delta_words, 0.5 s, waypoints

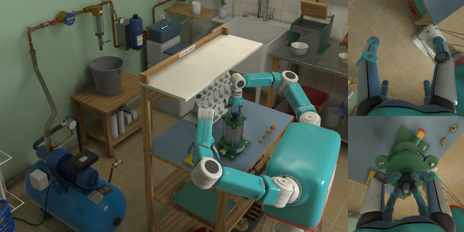R 337 1257 1932, 0 100 0, 62 0 -78, 30, tips 0 -22 123, 22 0 122, 0 21 123, -21 0 123. L 134 1174 1462, 0 100 0, 47 0 88, 126, tips 0 73 123, 73 0 123, 0 -73 123, -73 0 123. Base. Camera 1486, 0 55 84, 100 0 0

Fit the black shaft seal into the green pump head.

R up 1 tipaway 0 close 15t500508496i490500496m498488495r513500494 L right 1 B499500500
